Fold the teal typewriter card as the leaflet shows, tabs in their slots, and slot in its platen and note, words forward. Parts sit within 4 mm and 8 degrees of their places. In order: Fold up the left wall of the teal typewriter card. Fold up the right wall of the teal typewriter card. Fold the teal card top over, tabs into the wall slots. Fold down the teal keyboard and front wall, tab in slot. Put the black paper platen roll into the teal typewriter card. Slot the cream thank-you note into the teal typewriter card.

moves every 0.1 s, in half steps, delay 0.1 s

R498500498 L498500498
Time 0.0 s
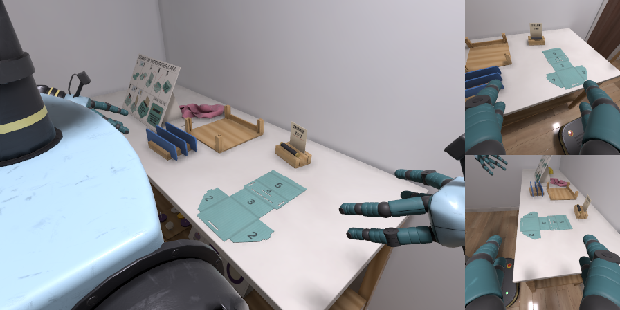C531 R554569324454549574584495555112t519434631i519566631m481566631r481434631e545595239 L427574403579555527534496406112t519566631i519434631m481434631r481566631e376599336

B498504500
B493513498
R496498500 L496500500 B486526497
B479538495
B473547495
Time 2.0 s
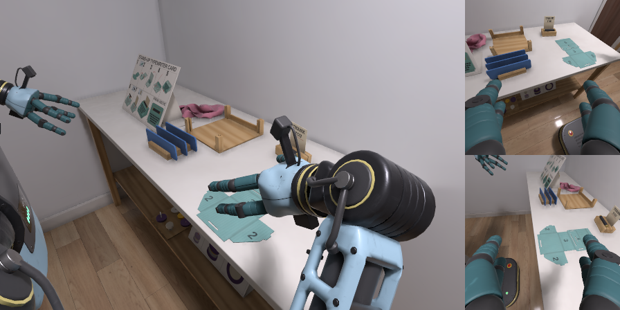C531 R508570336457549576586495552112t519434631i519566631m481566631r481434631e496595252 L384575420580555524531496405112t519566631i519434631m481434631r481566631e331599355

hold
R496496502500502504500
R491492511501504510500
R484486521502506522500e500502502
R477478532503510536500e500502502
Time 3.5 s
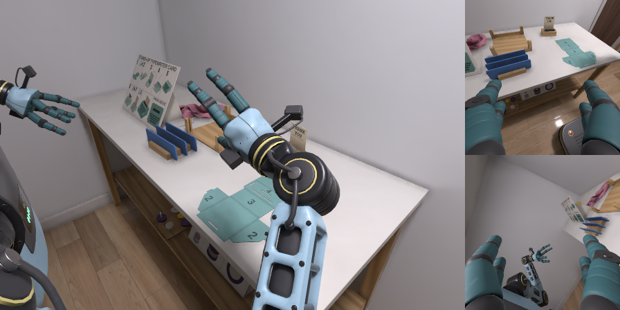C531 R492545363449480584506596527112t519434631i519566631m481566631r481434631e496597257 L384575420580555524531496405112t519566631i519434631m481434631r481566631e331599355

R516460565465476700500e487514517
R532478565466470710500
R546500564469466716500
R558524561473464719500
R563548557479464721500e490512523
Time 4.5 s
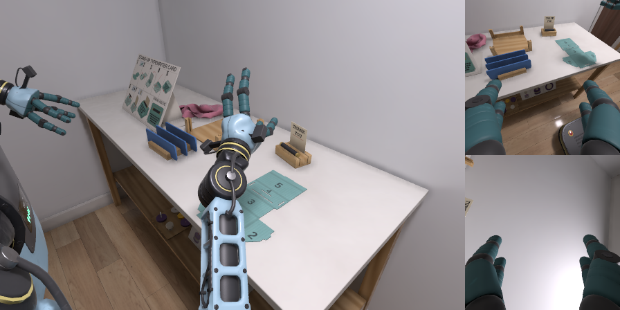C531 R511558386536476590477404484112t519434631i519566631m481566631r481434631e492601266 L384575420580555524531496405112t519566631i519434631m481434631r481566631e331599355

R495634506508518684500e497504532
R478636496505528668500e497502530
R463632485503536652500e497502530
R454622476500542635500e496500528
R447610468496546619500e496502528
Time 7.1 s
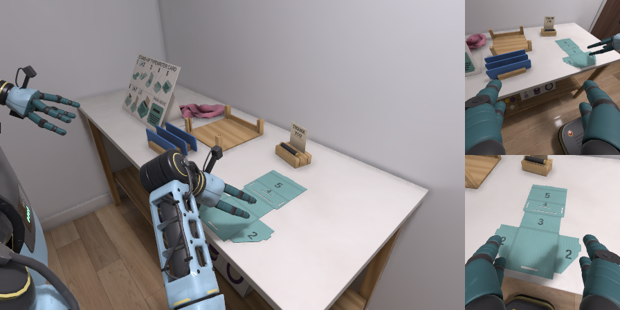C531 R494608374543571556579500439112t519436631i519564631m481564631r481436631e490602277 L385575420580555523531493405112t519564631i519436631m481436631r481564631e331599355

Rt500511499i500490499m500490499r500510499 L614544500438506477500t500489500i500511500m500511500r500489500
Rt500511500i500489500m500489500r500511500 L635528478447514487500t500489500i500511500m500511500r500489500
Rt500511500i500489500m500489500r500511500 L641516464453518494500t500489500i500511500m500511500r500489500
Rt500512500i500488500m500488500r500512500 L643512457456520502500t500489500i500511500m500511500r500489500
Rt500512500i500489500m500489500r500511500 L641514460457520510500t500489500i500511500m500511500r500489500
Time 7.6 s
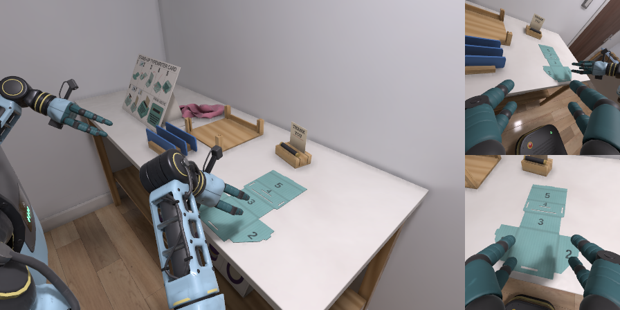C531 R494608374543571556579500439072t519457631i519545631m481545631r481455631e490602277 L410584420588547494522448417072t519543631i519455631m481455631r481545631e332599368

Rt500512500i500489500m500489500r500511500 L644520465457520518500t500490500i500511500m500511500r500489500
Rt500512500i500488500m500488500r500512500 L644526473458516528500t500495500i500504500m500504500r500496500
Rt500512500i500488500m500488500r500512500 L647532477461512536500t500497500i500505500m500505500r500495500
Rt500512500i500488500m500488500r500512500 L645534479465506541500t500497499i500504499m500504499r500496499e580436658
Rt500511500i500487500m500487500r500513500 L641536482472500547500t500492498i500511498m500511498r500489498e610446637
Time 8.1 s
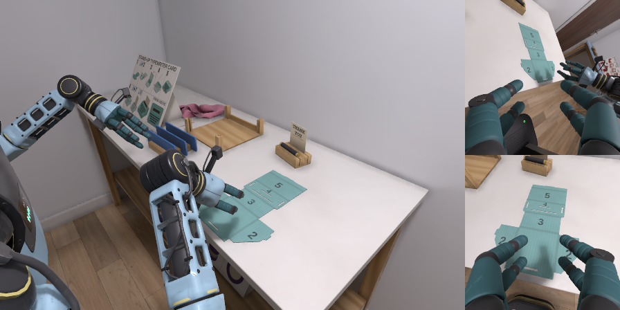C531 R494608374543571556579500439041t519474631i519530631m481530631r481470631e490602277 L437588414579553470521430432052t519533631i519465632m481465632r481535632e337593392

Rt500506500i500488500m500488500r500512500 L639536484478494548500t500498499i500504499m500504499r500496499e642470604
Rt500504500i500494500m500494500r500506500 L641534484484486550500t500502500i500499500m500499500r500501500
Ri500498499m500498499r500502499 L645532481488480549500t500504501
Rt500506499i500494498m500494498r500506498 L647530477494474549500i500497501m500497501r500503501
Rt500501500i500498500m500498500r500502500 L640528476500472546500
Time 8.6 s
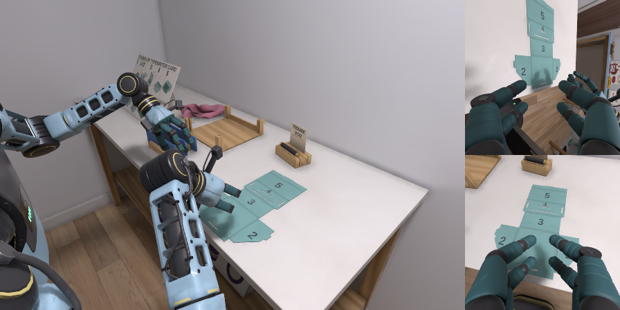C531 R494608374543571556579500439016t519485631i519517631m481517631r481483631e489603277 L468597411557572461550432447046t519531631i519469631m481469631r481531631e372586415

L601518479503478534500
L557508487
hold
hold
hold
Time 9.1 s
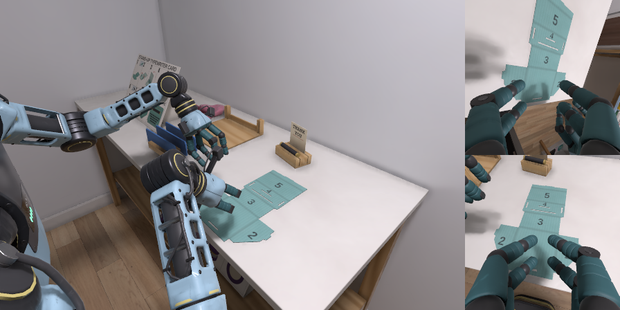C531 R494608374543571556579500439014t519485631i519515631m481515631r481485631e489603277 L484601409547582467568443454048t519532631i519468631m481468631r481532631e388584415

hold
hold
hold
L498498496
hold
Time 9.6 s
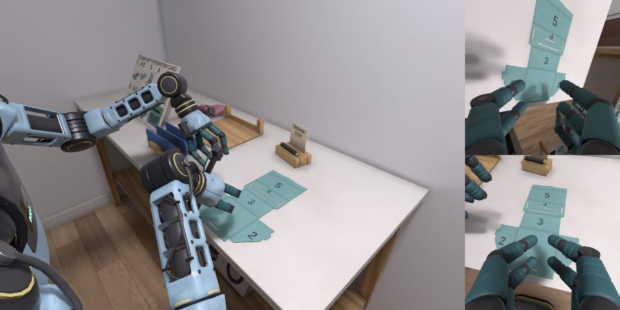C531 R494608374543571556579500439014t519485631i519515631m481515631r481485631e489603277 L484601409547582468568443454048t519532631i519468631m481468631r481532631e388584415

hold
hold
R486538505506502495500t500501499i500498499m500498499r500502499 L492536505500508500500t500494500i500506500m500506500r500494500
R473576510509504491500t500505499i500493498m500493498r500507498 L483572510498518498500t500488500i500512500m500512500r500488500
R467600513513506489500t500501500i500499500m500499500r500501500e465524471 L477600514498524498500t500488500i500512500m500512500r500488500
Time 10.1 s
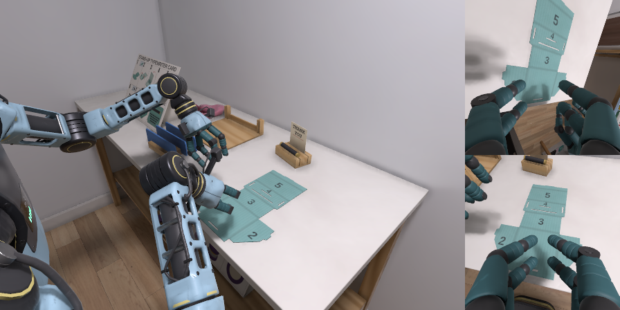C531 R493613375545569557579500438011t519487631i519514631m481514631r481486631e488604276 L483605409546582466566442451038t519527631i519472631m481472631r481528631e387585414

R471596511515508487500t500504499i500493498m500493498r500507498e468522473 L477604514498526496500t500489500i500512500m500512500r500488500
R480580506517508486500t500499501i500501501m500501501r500499501 L481596512498526496500t500494498i500510497m500510497r500490497
R488562501517506486500 L487586507498526496500t500497500i500505500m500505500r500495500
R492538499 L492570503500522498500t500493498i500511496m500511496r500489496
R496518498508502495500 L498554500500516498500t500502501i500499501m500499501r500501501
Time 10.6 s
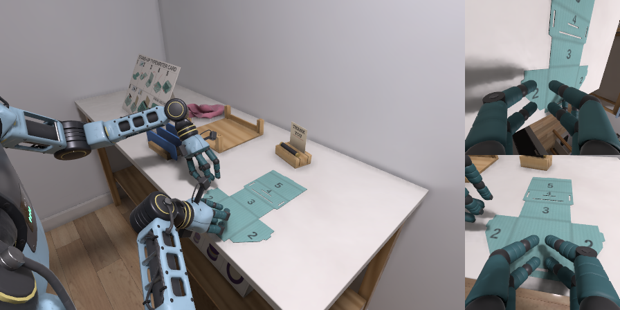C531 R489627377553559561576500434008t519488631i519512631m481512631r481488631e483607272 L480623411541580456555440442015t519516630i519485630m481485630r481515630e385589412

L502536496t500495498i500509497m500509497r500491497
L503522494t500503501i500496502m500496502r500504502
Rr500498501 L507512491
Rr500497501 L509504489
L509500489
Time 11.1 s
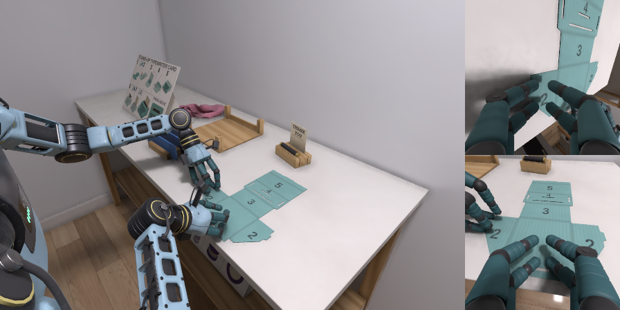C531 R489628377555556562575500434009t519487631i519512631m481512631r481489631e481608271 L481629410539580454552440440013t519516631i519486631m481486631r481514631e387590410

hold
Rr500496501 L504496496i500497500m500497500
L502492498
Rm500501501 L502488498
Rr500496502 L502482498i500499500m500499500
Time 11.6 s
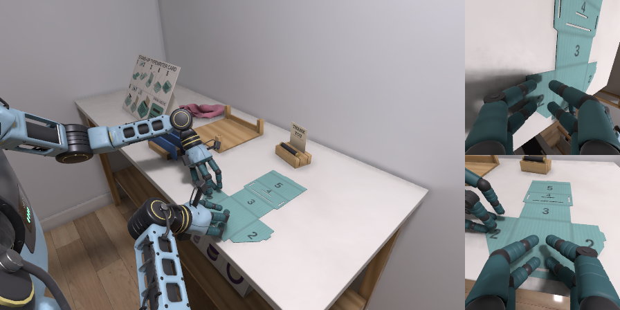C531 R489628377555556562575500434009t519487631i519512631m481512631r481489630e482608271 L481629409539580454552440440016t519516631i519484631m481484631r481515631e388591410

Rr500495502 L502476496
L503472494i500501500m500501500
L505468492
L509468489
Rr500494502 L507476491
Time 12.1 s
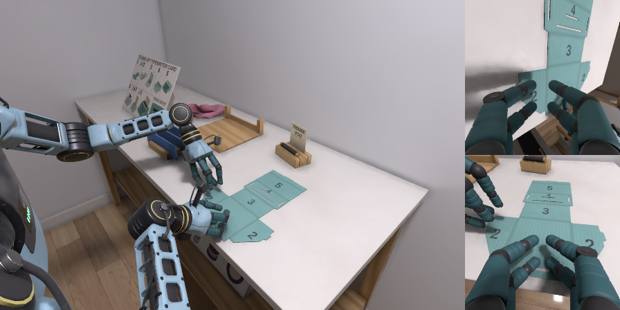C531 R489628377555556562575500434009t519487631i519512631m481512631r481489631e481608271 L482623408540580455552440439016t519516631i519484631m481484631r481515631e388589411

hold
Rm500502502
hold
Rr500493503
Rr500494502
Rr500494502
Rm500503501
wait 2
L487510517
Rm500503501 L477522530
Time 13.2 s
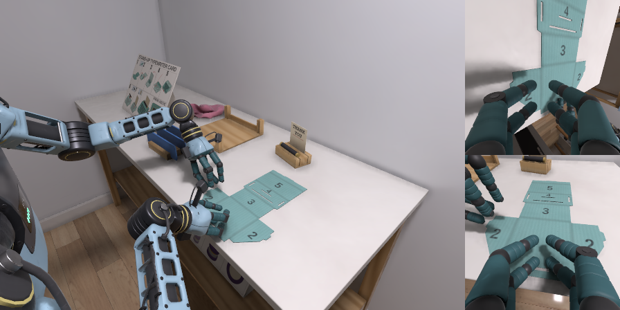C531 R489628377554557562575500434009t519487631i519512631m481512631r481488631e482608271 L483621407540580454552440440016t519516631i519484631m481484631r481515631e389589411

Rr500493502 L477536530
L485544515
Rm500503501 L496538502
Rm500503501 L503526494
L509514489
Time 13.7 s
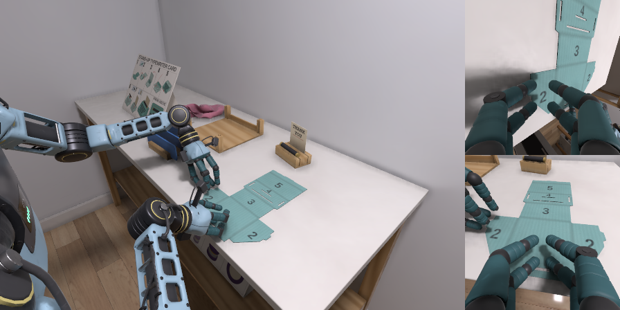C531 R489628377554557562575500434009t519487631i519512631m481512631r481488631e482608271 L480628412540580454552439440016t519516631i519484631m481484631r481515631e387590410

L511506487
L507502489
Rm500503501 L505500492
L505498492
Rr500492502 L505494492
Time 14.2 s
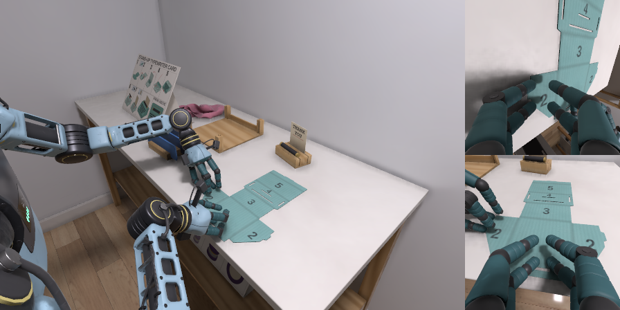C531 R489628377555557562575500434009t519487631i519512631m481513631r481488631e482608271 L481629411540580455552440439017t519516631i519483631m481483631r481515631e387591410

L505488492i500502500m500502500
L505482492i500503500m500503500
L507476489i500505500m500505500
L507470487i500506499m500506499
Rm500502501 L511468485i500508498m500507498
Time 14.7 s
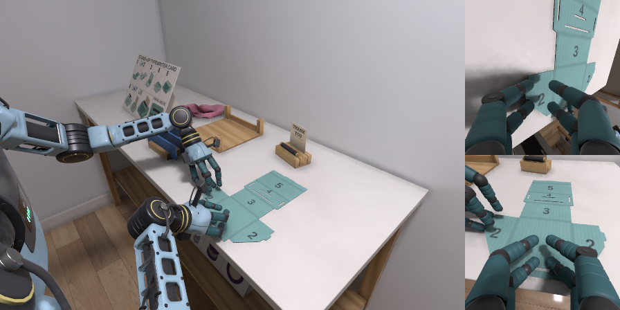C531 R489628377555557562575500434009t519487631i519512631m481513631r481488631e481608271 L481627410539580455552440439020t519516631i519479632m481480632r481515631e388590410

Rr500492503 L513468483i500509498m500509498
L511476483i500509498m500509498
L509488487i500509498m500509498
Li500508498m500508498
Rm500501501 Li500506498m500506498
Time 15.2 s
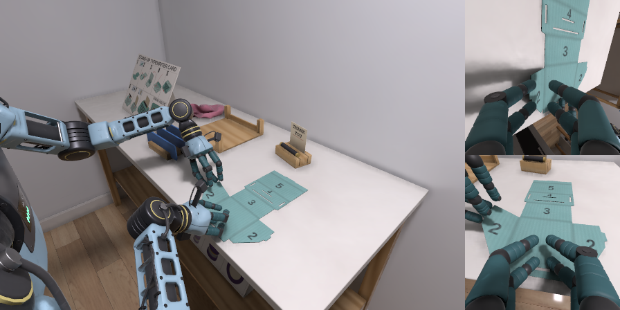C531 R489628377555557562575500434009t519487631i519512631m481513631r481488631e481608271 L482621409539580455552440439015t519516631i519485631m481485631r481515631e389589411

hold
Rr500491503 Li500501500m500502500
Lm500500501
Rm500501501 Li500498501m500498501
Rm500500501 L502506496t500509500i500487501m500487501r500510500
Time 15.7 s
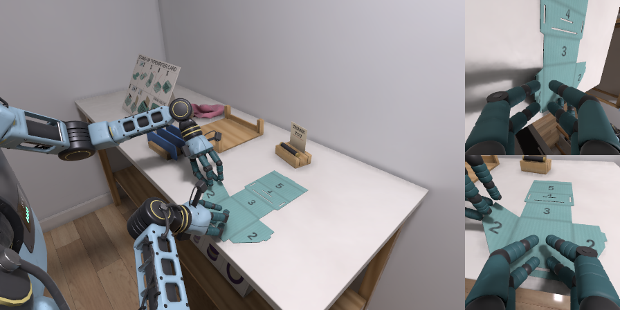C531 R489628377555557562575500434009t519487631i519512631m481513631r481488631e482608271 L482621409539580455552440439011t519516631i519489629m481489629r481515631e389589411

L494508505i500484501m500485501
L491518511i500484501m500485501
L491532513i500489500
L496538504500500500500i500497500m500498500
L507530491i500502500
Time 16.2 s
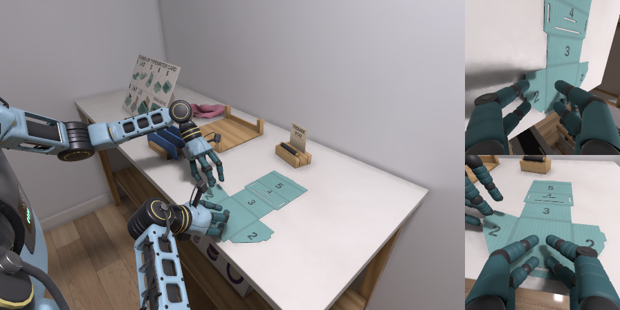C531 R489627377554557562575500434009t519487631i519512631m481512631r481487631e482608271 L482623410539580454552440439036t519525631i519473631m481474631r481525631e388589411

L516512481m500502500
L522488474
L523470470
Rr500493502 L525456468
L529452463e524486504
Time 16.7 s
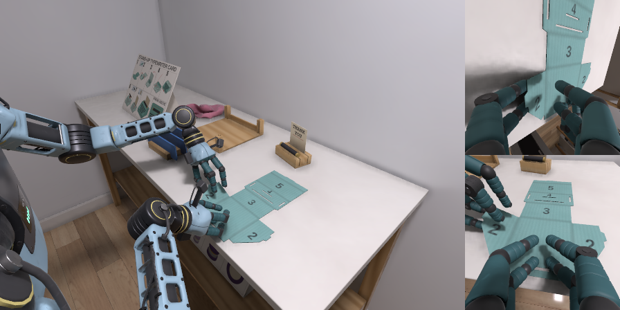C531 R489627377554557562575500434009t519487631i519512631m481512631r481487631e482608271 L484625406539580455552440439035t519525631i519474631m481474631r481525631e390590409

L534456457
L540468450i500501500m500502500
Rm500502500 L543482446i500502500
L545498444
L544514448i500501500
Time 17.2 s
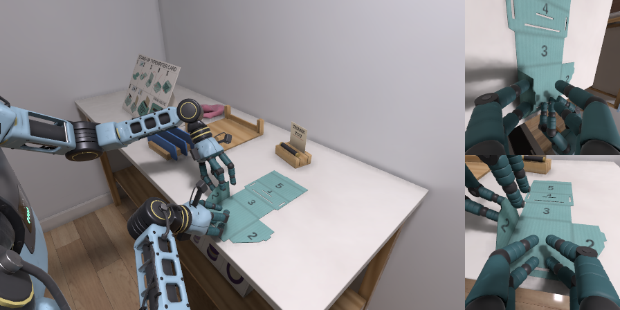C531 R489628377554557562575500434009t519487631i519512631m481513631r481487631e481608271 L492618397539580455552440439034t519525631i519474631m481474631r481525631e398588408

Rr500493502 L538526455m500502500
L531536461m500502500
L521538470m500502500
L514536481
Rm500501501 L509528487
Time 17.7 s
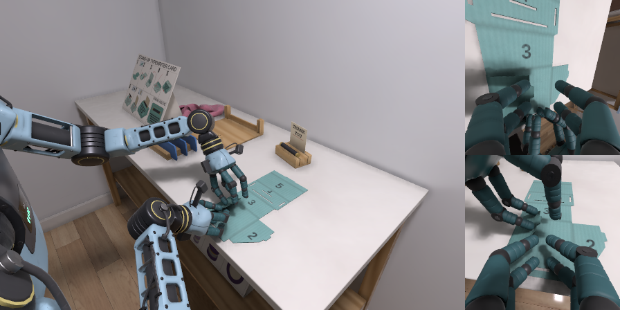C531 R489628377554557562575500434009t519487631i519512631m481513631r481487631e482608271 L499623388539580454552440439034t519525631i519475631m481476631r481525631e403590403

hold
Lm500499500
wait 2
Li500499501m500498500
hold
Rr500494502
Lm500498500
hold
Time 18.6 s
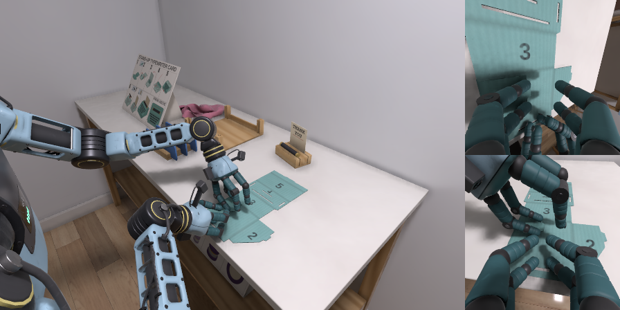C531 R489628377554557562575500434009t519487631i519512631m481513631r481487631e482608271 L500626387539580455552440439034t519525631i519475631m481475631r481525631e403591403

Li500498500
Lm500498501
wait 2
Lm500497501
hold
L496496504i500498501
L489480513
Rr500495503 L480464524i500499500
L471456535i500501500m500499500
L465460541
Rm500501501 L462472545m500501500
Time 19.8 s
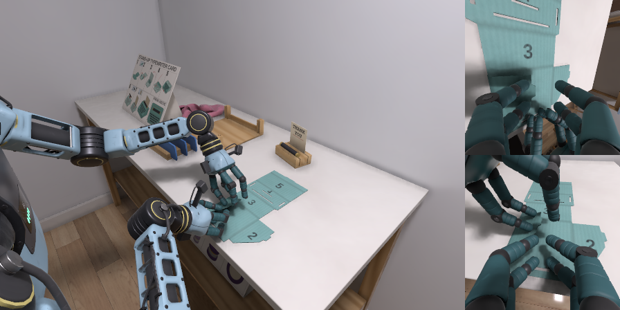C531 R489627377554557562575500434009t519487631i519512631m481513631r481488631e482608271 L497620391540580455552440439035t519525631i519474631m481473632r481525631e400589406

Rr500494502 L462494545
L464522545
L469538539
L478538528
L485526517
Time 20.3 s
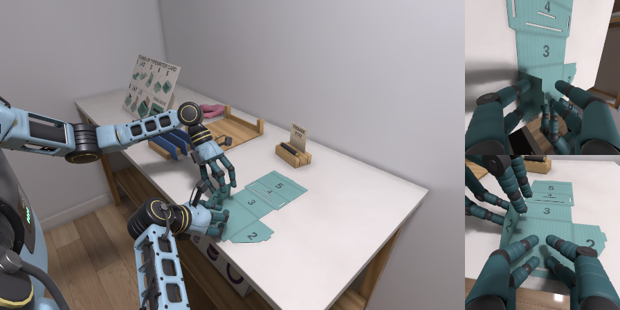C531 R489627377554557562575500434009t519487631i519512631m481513631r481488632e482608271 L490622400540580454552440439034t519525631i519475631m481474632r481525631e394590408

L489514511
Rr500494501 L493506507
L496502504
Rm500500501
Rm500500501
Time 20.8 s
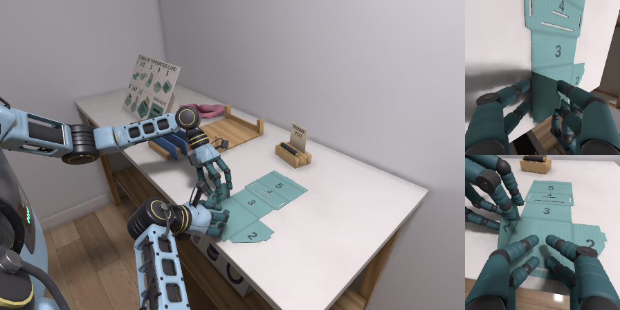C531 R489628377554557562575500434009t519487631i519512631m481513631r481487631e482608271 L488624402539580454552440439034t519525631i519475631m481474632r481525631e393590408

hold
Rm500501500
hold
L496500502
L495500506
Rr500495502
Rm500501501 L496500504
hold
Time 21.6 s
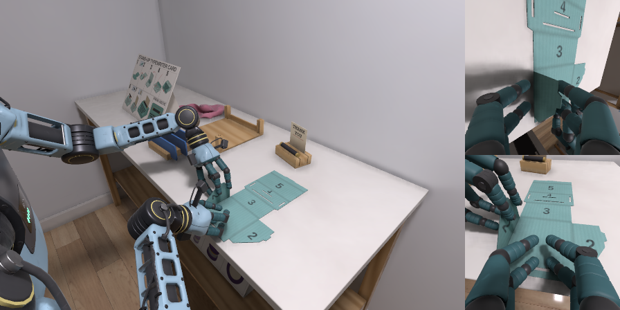C531 R489628377554557562575500434009t519487631i519512631m481513631r481487631e481608271 L487624403539580454552440439034t519525631i519475631m481474632r481525631e392590408

hold
Rr500496502
hold
R500500500t500497500i500504500m500505501r500492502 L502494498
R500478498r500491502 L505480492
R511460493497498510500i500503500m500506501r500490502 L507466485502500500500t500490501i500512500m500512500r500489500
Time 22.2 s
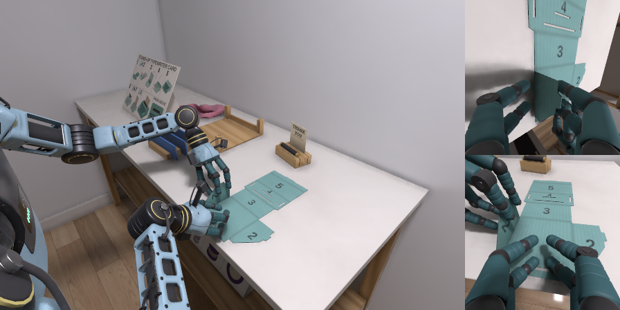C531 R489627377554557562575500434012t519486632i519514631m481513631r481487631e481608271 L487624403539580454552440439034t519525631i519475631m481474632r481525631e392590409

R532452479494496527500m500504500r500494501e535480487 L502454480508500497500t500489501m500513500r500488500
R553458465492494543500m500500499r500502499 L498450474521496492500t500491500i500509500m500509500r500491500
R569468458489492555500r500505498 L493452464539494485500t500493497i500511496m500511496r500489496
R577476459489490559500 L490460457552492479500t500497499i500503499m500503499r500497499e463498513
R581482463489490561500m500499500 L489470447560490477500t500494498i500508497m500508497r500493497
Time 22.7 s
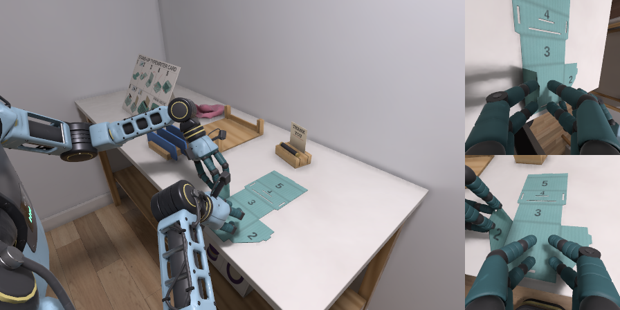C531 R497621372537571560576514436015t519484632i519516631m481517631r481482632e488604267 L488615399544583467551446433009t519513630i519488630m481488630r481512630e391589410

R581490465489490561500 L489484443562490475500t500491497i500513495m500513495r500488495
R582498469487490561500 L491498439562490475500t500488495i500517492m500517492r500483492
R576506475489490561500 L491512439562490475500t500504502i500494503m500495503r500505503
R569516482489490561500 L493522442562490475500i500492503m500493503
R555526487489490561500 L494532448564490474500r500506503
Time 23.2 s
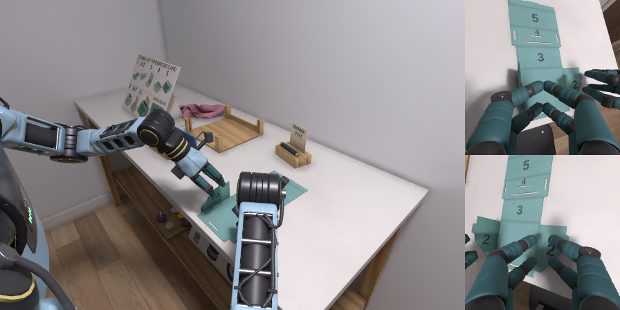C531 R513621366499584554568540439015t519484632i519516631m481516631r481484631e497598264 L486614389559580508549472418000t519509629i519493629m481493629r481508629e385592409

R540532493489490559500 L496540454564490472500e495554442
R524536496491492553500 L499546460558492475500e490562427
R512532501492494541500 L499550468544494480500e483560423
R504526502494496527500 L500550478531496487500e482550431
L499548488e482536449
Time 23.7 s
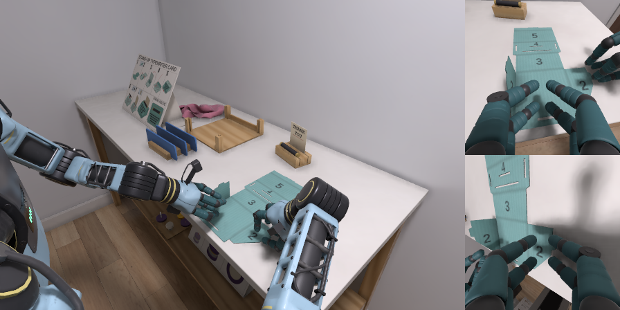C531 R519627364464581547553559439015t519484632i519516631m481516631r481484631e500595273 L487622381569561539552497415009t519512631i519488631m481488631r481512631e384602398

R496510500 L497540494508498497500e487522467
R494506503 L498528498
R493506507 L498518500
R489504511
R491504511
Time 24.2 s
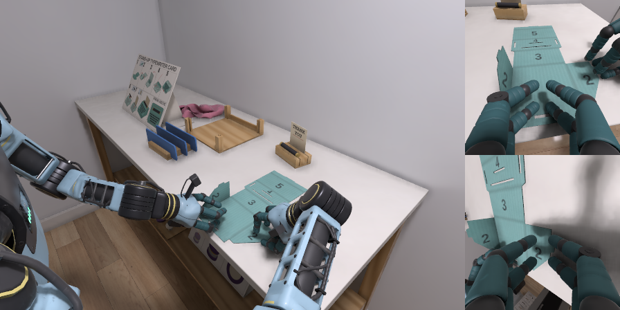C531 R518629365461580546552560439015t519484632i519516631m481516631r481484631e500594275 L487628380570556543553500415009t519512631i519488631m481488631r481512631e381606392

R493502509
R494500505
R494496505
R494492505 Lr500501501
R494486505
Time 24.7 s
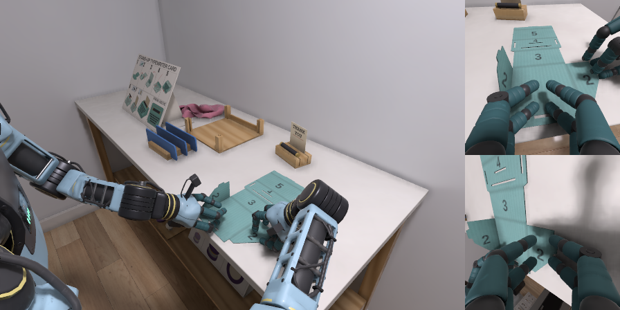C531 R518629366462580546552560439017t519484632i519517631m481517631r481484631e500594276 L487628380570557543553500415009t519512631i519488631m481487631r481512631e381606391

R493478507 Lr500502501
R493472507i500497499
R491468509m500498499 L498510502m500500501
R487468511i500496499m500497499
R487472513i500495499
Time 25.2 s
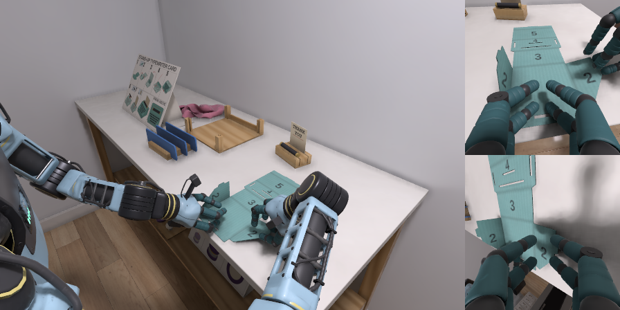C531 R517625367462580546552560439018t519484632i519519632m481518631r481484631e500594276 L487628380570557543553500415009t519512631i519488631m481487631r481512631e381606392

R489480511m500496499
Ri500494498 Lr500503501
Rm500496499
Ri500494498
Ri500495499
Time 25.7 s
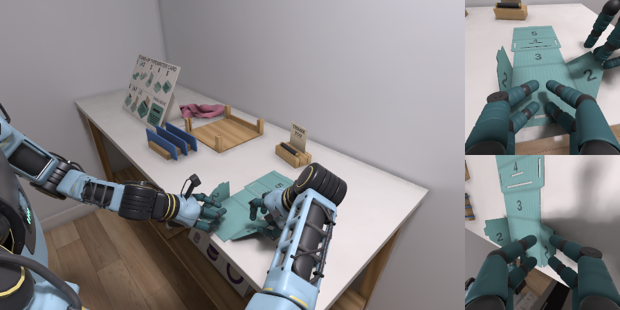C531 R516621368462580546552560438016t519484632i519517631m481516631r481484631e501593278 L487628380570557544553500415009t519512631i519488631m481488631r481512631e381606391

Lm500499501
hold
Ri500496500
R496502500t500492500i500505500m500508501r500492500
R503504492t500490500i500508501m500512501r500491500 Lr500503501
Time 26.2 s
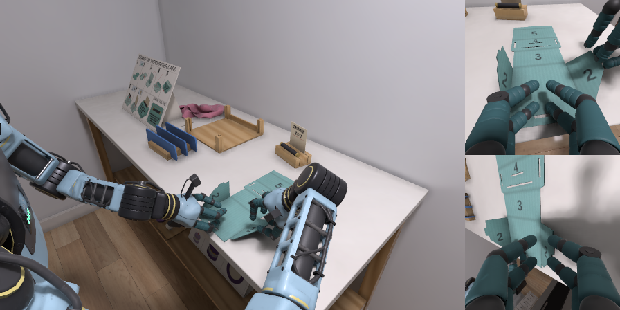C531 R516621368462580546552560439015t519484632i519515631m481514630r481484631e501593278 L487628380570557544553500415009t519512631i519488631m481488631r481512631e381606391

R511512485i500509500
R513528485i500507500m500506500 Lr500503501
R507540491i500504500 Lm500498501
R495534506
R483516517
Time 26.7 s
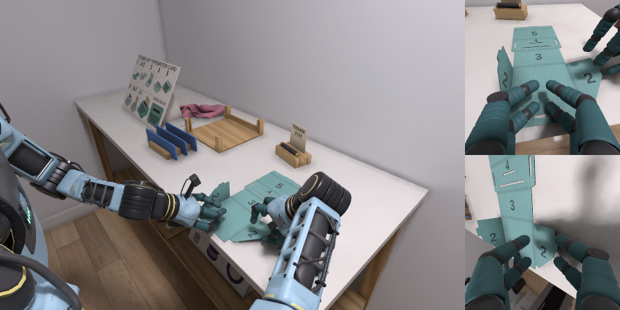C531 R518627366461580546551560439034t519475632i519525631m481525631r481475631e500594276 L487628380570557543553500415009t519512631i519488631m481488631r481513631e381606392

R478492524
R474472528
R471458533i500498500 Lm500497501
R469452535m500499500e506486524
R465454541
